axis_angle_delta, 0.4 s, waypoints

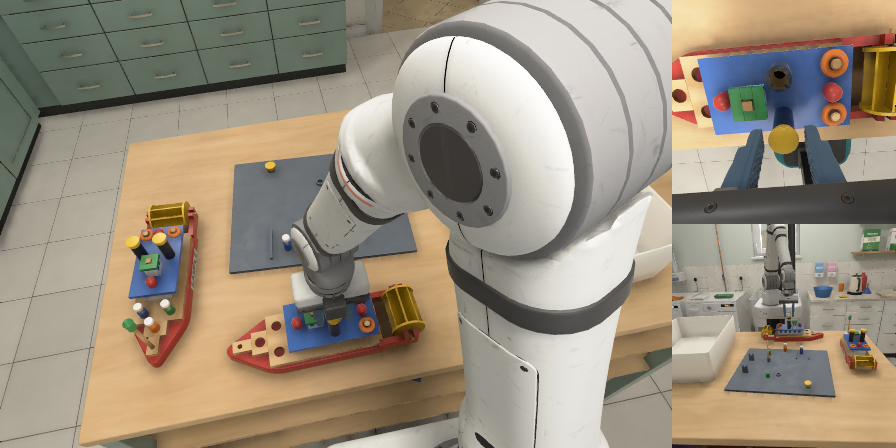R 360 132 141, 0 0 -100, 2 -100 0, 36. Base. Camera 49 156 796, 60 -8 -79, -18 -98 -5

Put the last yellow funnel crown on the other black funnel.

position: 0.2 0.1 1.4; gripper: 3.6
base: 0.0 0.0 0.0
